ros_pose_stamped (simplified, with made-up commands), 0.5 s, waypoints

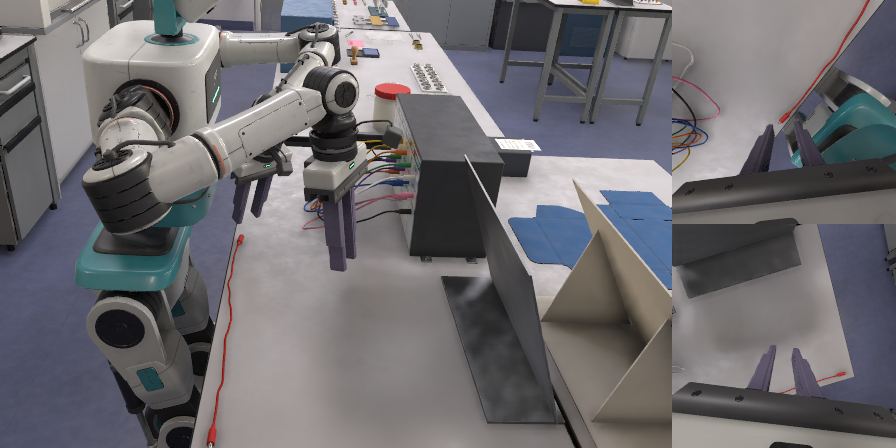R 390 -399 1072, 12 -6 -99, -42 -91 0, 30. L 209 -29 942, -20 24 -95, -76 -65 0, 37. Base. Camera 323 -1235 1593, 6 87 -48, 100 -3 5
right_pose: {position: {x: 0.3902, y: -0.3989, z: 1.0718}, orientation: {x: 0.974, y: -0.215, z: 0.067, w: 0.016}}
right_gripper: {position: 0.0297}
left_pose: {position: {x: 0.2088, y: -0.0290, z: 0.9423}, orientation: {x: -0.898, y: 0.411, z: 0.144, w: 0.066}}
left_gripper: {position: 0.0368}
base: {forward: 0.0000, left: 0.0000, turn_left: 0.000}

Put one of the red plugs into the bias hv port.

right_pose: {position: {x: 0.3903, y: -0.3989, z: 1.0718}, orientation: {x: 0.974, y: -0.215, z: 0.067, w: 0.016}}
left_pose: {position: {x: 0.1942, y: -0.0132, z: 0.8748}, orientation: {x: -0.900, y: 0.407, z: 0.144, w: 0.066}}
left_gripper: {position: 0.0428}
base: {forward: -0.0001, left: 0.0000, turn_left: 0.000}
